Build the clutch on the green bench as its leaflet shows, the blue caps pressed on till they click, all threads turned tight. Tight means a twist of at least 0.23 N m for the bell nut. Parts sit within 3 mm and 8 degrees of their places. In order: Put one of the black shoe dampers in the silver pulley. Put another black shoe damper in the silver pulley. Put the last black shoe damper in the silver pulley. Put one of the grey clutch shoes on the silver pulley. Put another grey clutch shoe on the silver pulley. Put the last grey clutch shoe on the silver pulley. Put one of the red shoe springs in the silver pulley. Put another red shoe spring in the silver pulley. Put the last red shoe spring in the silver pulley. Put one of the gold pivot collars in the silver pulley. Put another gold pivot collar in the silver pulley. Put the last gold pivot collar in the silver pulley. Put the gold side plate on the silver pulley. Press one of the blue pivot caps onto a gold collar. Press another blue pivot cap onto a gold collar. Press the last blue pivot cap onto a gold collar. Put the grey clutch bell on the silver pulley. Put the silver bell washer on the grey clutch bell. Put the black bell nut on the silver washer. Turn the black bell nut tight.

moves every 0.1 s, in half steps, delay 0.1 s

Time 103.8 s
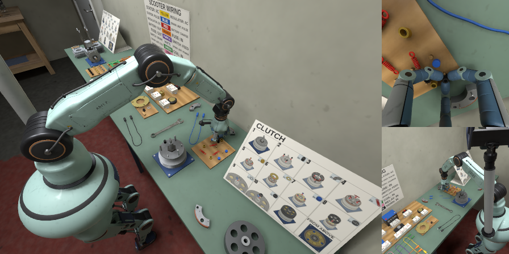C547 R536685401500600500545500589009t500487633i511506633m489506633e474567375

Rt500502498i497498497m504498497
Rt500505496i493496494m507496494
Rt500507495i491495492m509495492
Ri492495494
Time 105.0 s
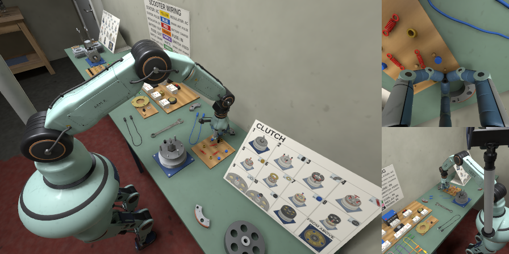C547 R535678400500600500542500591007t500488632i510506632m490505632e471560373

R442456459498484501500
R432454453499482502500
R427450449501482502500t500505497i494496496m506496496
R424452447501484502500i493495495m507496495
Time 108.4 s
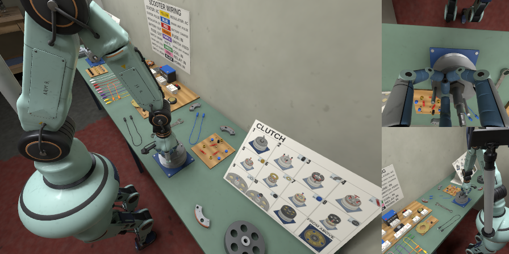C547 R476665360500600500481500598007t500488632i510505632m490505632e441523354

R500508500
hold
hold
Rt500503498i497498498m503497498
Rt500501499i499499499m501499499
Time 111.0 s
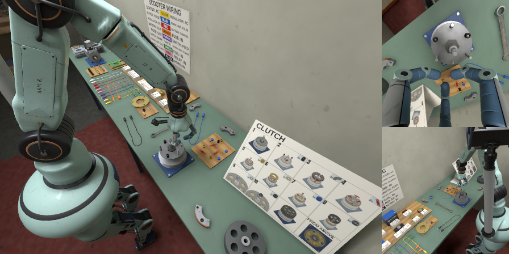C547 R496650371499600500548501588021t500482632i516509632m484509632e440522356

R597564555499552498500
R599564554501552498500
R597564555501552498500
R595562553501550498500
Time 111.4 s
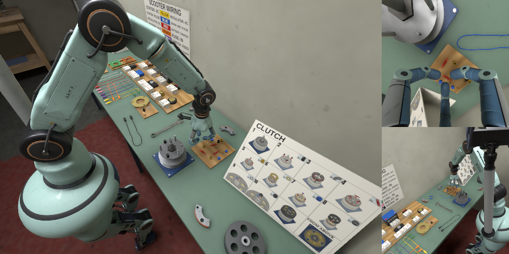C547 R517663382499600499578501563021t500482632i516509632m484509632e459539364

R587556547501546498500
R573548541501540498500
R555540532501530498500
R542534523501524498500
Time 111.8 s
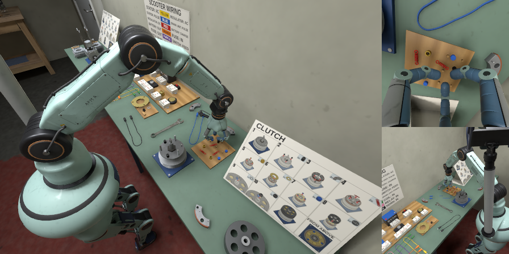C547 R533674391499600500593501536021t500482632i516509632m484509632e470556369

R525526514501516498500
R510520505501508498500
hold
R500502500
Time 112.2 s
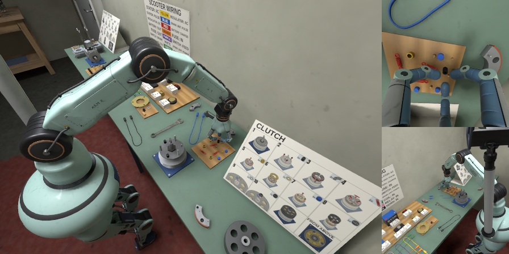C547 R537678393500600500596500529021t500482632i516509632m484509632e473561370

hold
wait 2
R500504500500502500500
R498508501500504500500
R498514501500506500500
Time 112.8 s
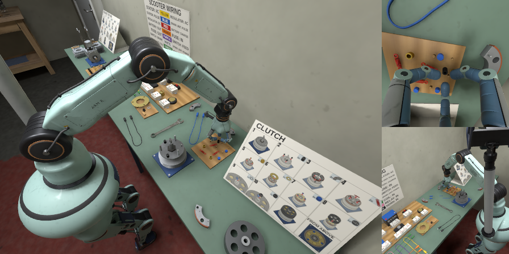C547 R537679393500600500596500528021t500482632i516509632m484509632e473561371

R498518501500508500500
R498520501
R499520502500502500500
R501516502
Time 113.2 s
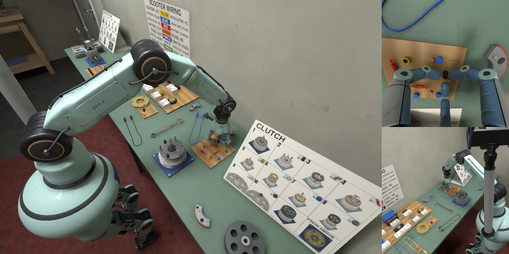C547 R536683393500600500597500524021t500482632i516509632m484509632e474564371

R500512500
hold
hold
R500500500
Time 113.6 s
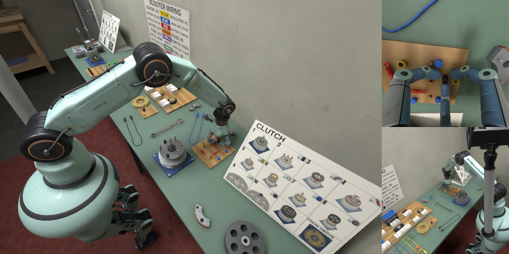C547 R536685393500600500597500524021t500482632i516509632m484509632e474565371

hold
Rt500505500i496498500m504498500
hold
Rt500505500i496498500m504498500
Rt500504500i496498500m504498500
Rt500504500i496498500m504498500
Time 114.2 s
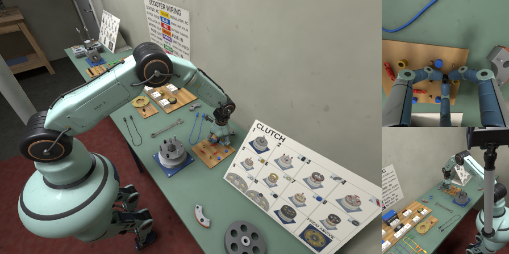C547 R536685393500600500597500524012t500487632i513507632m488507632e474565371

Rt500504500i496498500m504498500
Rt500500499i499499499m502499499
Rt500502497i496497496m505497495
Rt500505496i492496494m508495493
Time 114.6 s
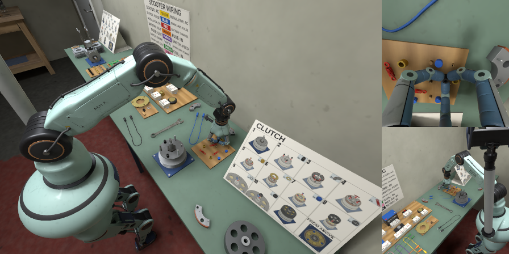C547 R536685393500600500597500524009t500488633i511506633m489506633e474565371

Rt500506496i492496494m509495493
Rm508496495
hold
Rm508495494
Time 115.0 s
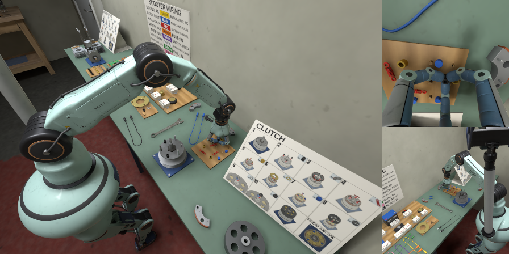C547 R536685393500600500597500524007t500489631i510505631m490506632e474565371

R500492500
R500482500
R495466497500506500500
R488454495500512500500
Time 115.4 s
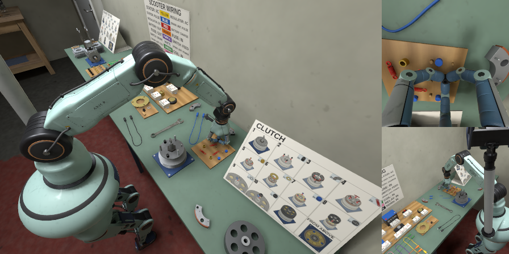C547 R536682393500600500597500523007t500489632i510505631m490506632e473562371

R474448489498514501500
R455450480498518501500
R435460471500520500500
R418466463501520502500
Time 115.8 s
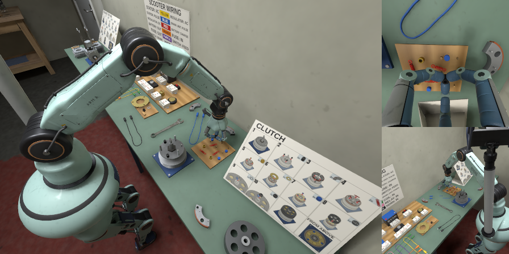C547 R528672390501600500599499511007t500489632i510505631m490506632e466548368

R412470461501520502500
R412472463499522502500
R412470461499522502500
R416472462498520501500
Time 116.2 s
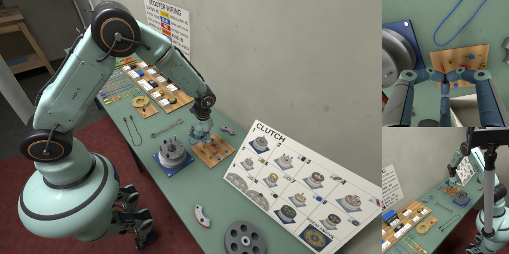C547 R509665382500600500600500495007t500489632i510505631m490506632e454534363

R426476468498518501500
R436480473499516502500
R452486479501512502500
R466494485501508502500
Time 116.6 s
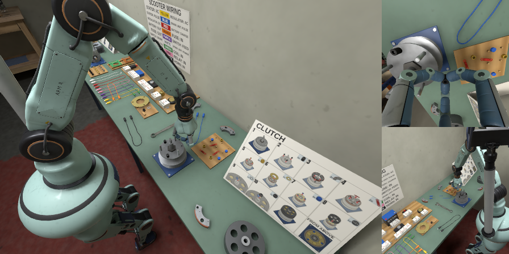C547 R494660375501600500598499482007t500489632i510505631m490506632e444526359

R481504493499506502500
R493512498
R500510500
hold
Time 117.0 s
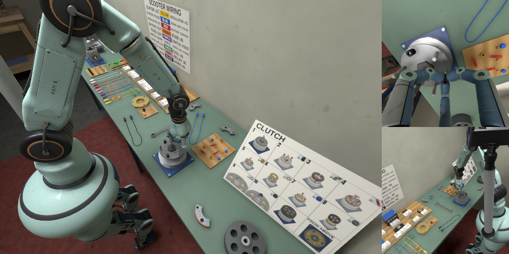C547 R490661374500600499598500478007t500489632i510505631m490506632e444526360

hold
Ri493497497
hold
hold
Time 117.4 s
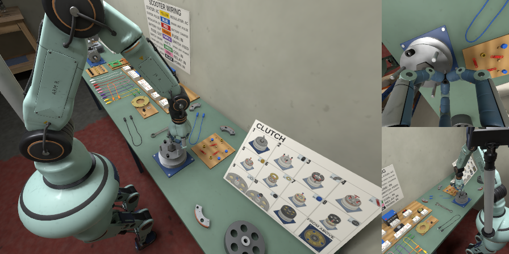C547 R490661374500600499598500479007t500489632i510505632m490506632e444526360

R500502500
R500508500
R502510499
R502510499
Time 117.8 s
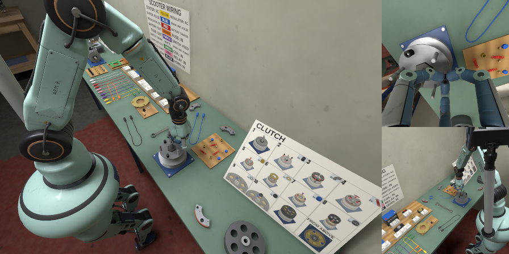C547 R490662374500600499598500479007t500489632i510505632m489506632e445526360

R500510500
R500510500
R500510500
R500510500
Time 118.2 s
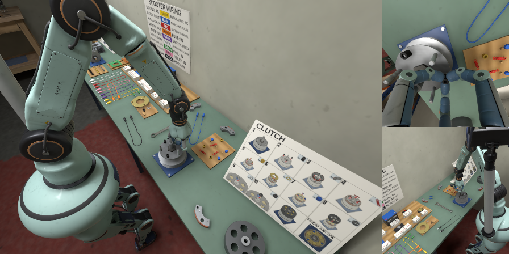C547 R490664374500600499598500479007t500489632i510505632m489506632e447528360

R500508500
R500508500
R500508500
hold
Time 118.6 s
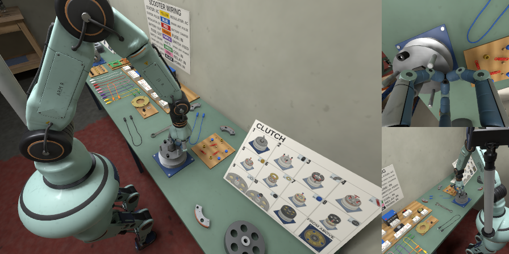C547 R490666374500600499598500479007t500489632i510505632m489506632e448529361

hold
Rt500504498i495498497m506496496
Rt500501499i498499499m502498499
Rt500499500i501500500m499500500
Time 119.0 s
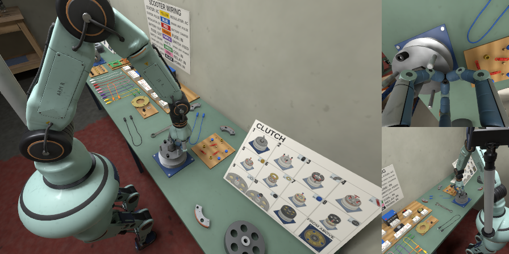C547 R490666374500600500598500479007t500489632i510505632m489505632e448529361

Rt500497500i503502500m497502500
Rt500497500
hold
Ri502501500
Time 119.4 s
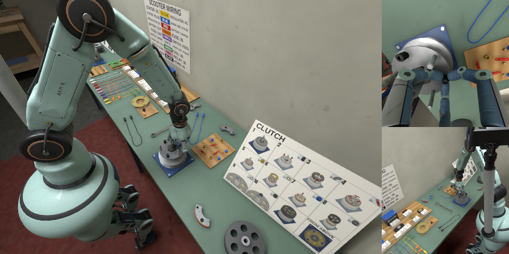C547 R490666374500600499598500479014t500485632i513507632m486507632e448529361

Rt500499500
R500498500
R500492500t500499501
R500484500
R500472500i500501501
R500458500m500501500
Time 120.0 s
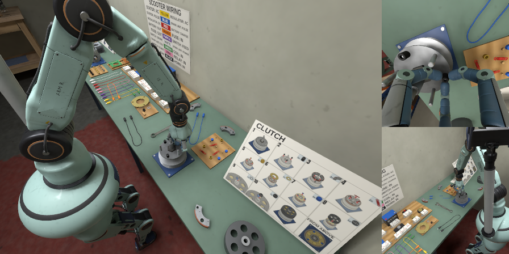C547 R490664374500600499598500479015t500484633i514507632m486507632e445527360

R500452500
R500454500
R500468500
R500480500
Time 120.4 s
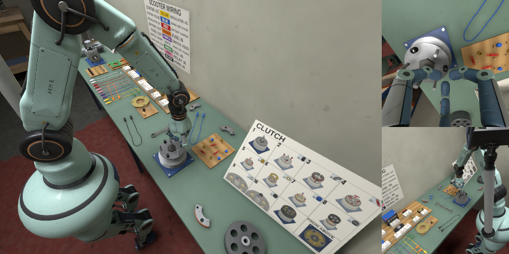C547 R490654374500600500598500479016t500484633i514508633m486508632e439522358

hold
hold
R500500500
hold
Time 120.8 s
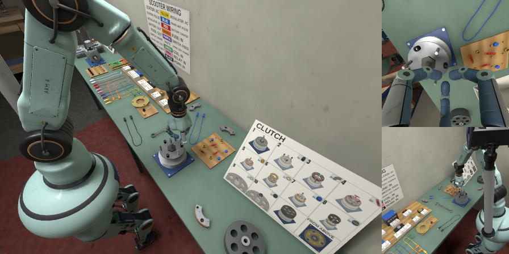C547 R490652374500600499598500479016t500484633i514508633m486508632e438522357

Rt500499500m500500501
Rt500492506i507504506m493504507
Rt500475514i524514515m476514516
Rt500453516i543525516m457525516
Rt500445508i545526508m455526508
Rt500462501i536521499m464521499
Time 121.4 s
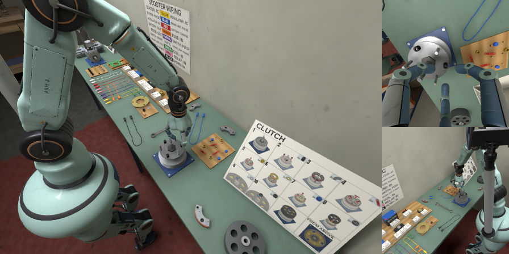C547 R490652374500600499598500479084t500450649i543525650m457525650e438522357

Rt500477496i520511496
Rt500491498
hold
Rt500498500
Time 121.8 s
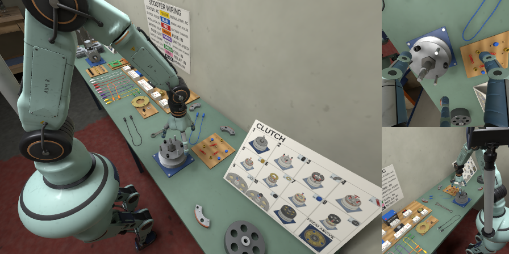C547 R490652374500600499598500479142t500418647i570540647m430541647e438522357

Rt500502499i500500499m499500499
Rt500504501i490494504m509494504
Ri489494504m511494504
Rt500506502i489494504m511494504
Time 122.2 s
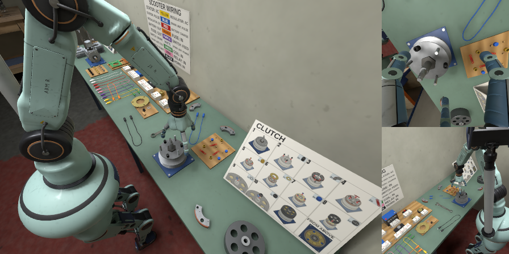C547 R490652374500600499598500479140t500420647i566538648m433538648e438522357

Rt500504501i489494503m511494503
Ri489494502m511494502
Rt500502500i489493502m511494502
Rt500503500i489493501m511494501
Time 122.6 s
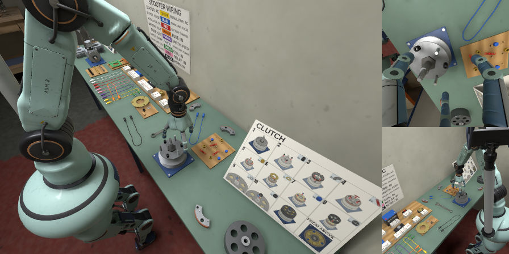C547 R490652374500600499598500479116t500425648i553531652m447531652e438522357

Rt500504501i489493501m511493501
Rt500505500i489494500m511493500
Rt500505501i489494500m511493500
Rt500504500i489494499m511494499
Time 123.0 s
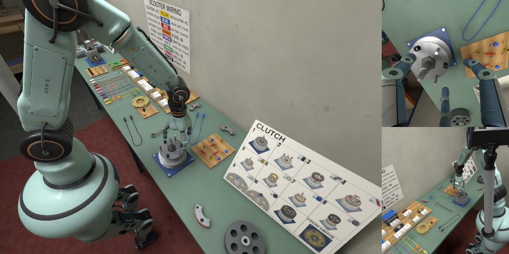C547 R490652374500600499598500479093t500430649i540523653m459523653e438522357

Rt500505500i489494499m511494499
R500498500t500505499i489494498m511494498
R500490500t500506500i490494498m511494498
R499480498t500507499i491494498m510494498
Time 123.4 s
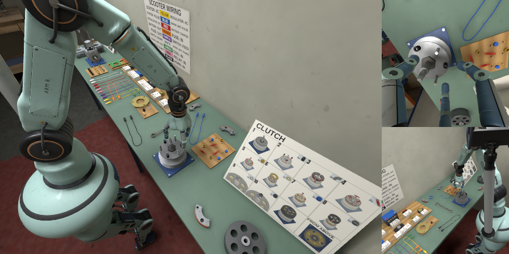C547 R490652374500600499598500479070t500436649i528516651m472516651e438521357

R500464494500494500500t500507499i492495498m508495498
R505452488502486499500t500507499i492496498m508495498
R509458474500480500500t500507498i493496498m508496498
R515476458500480500500i493496499m507496499
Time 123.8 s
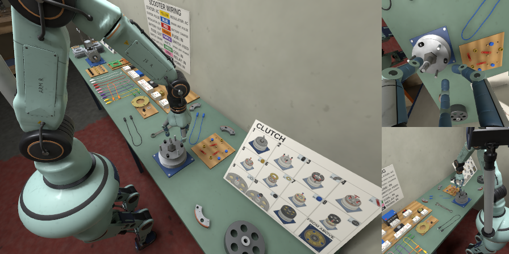C547 R491644372500600500599500485049t500445648i518511649m482510649e432518354

R522502441500480500500i494496498m507496498
R527524429500478500500t500501500i493496498m506496498
R531538420500478500500
R533546413500478500500
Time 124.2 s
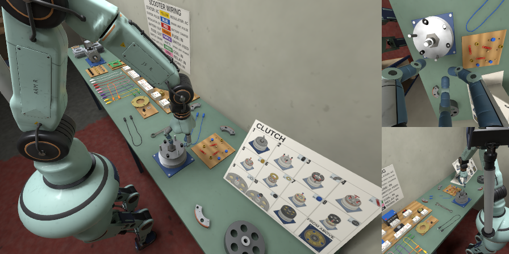C547 R496645358500600501600500502034t500449646i511506647m490506647e438520350

R532548409498476499500
R532548411498476499500
R533546413499478498500
R532546411499478498500
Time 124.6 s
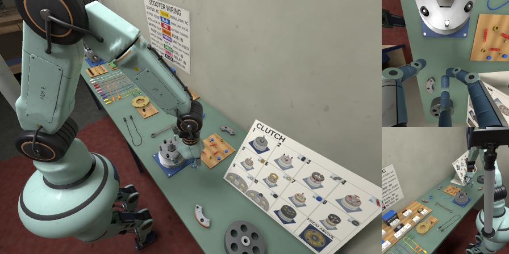C547 R503656338500600501598500519031t500449647i509505646m491505647e449526343

R532548409499476498500
R531546414498478499500
R532544416498478499500
R528540425500480500500
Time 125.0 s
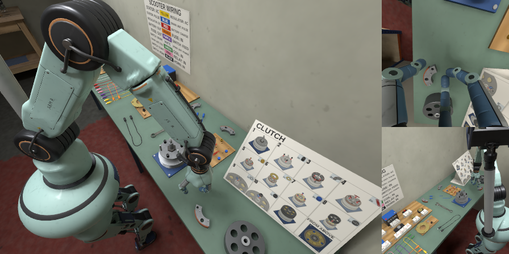C547 R510666319500600501593500536031t500449647i508505646m491505647e460535332

R522534439500484500500
R514528456498488499500
R508524477498492499500
R504518491
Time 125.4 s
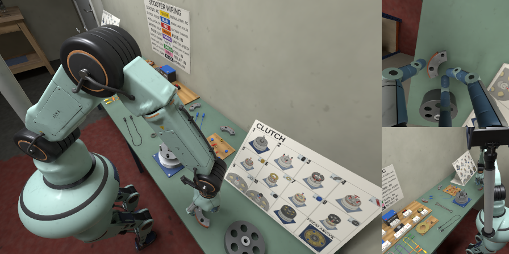C547 R514673307500600501589500546031t500449647i508505646m491505647e465542326

R502510499
hold
hold
hold
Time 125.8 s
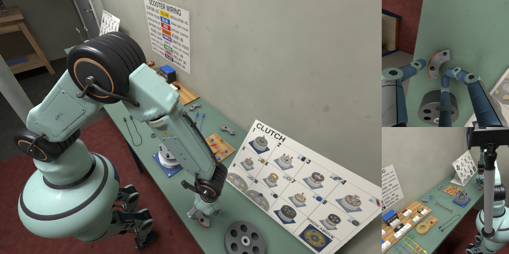C547 R514675306500600500588500547031t500449647i508505646m491505647e466542326

hold
R495506497500498500500
R493512496
R495516497500498500500
R498520499
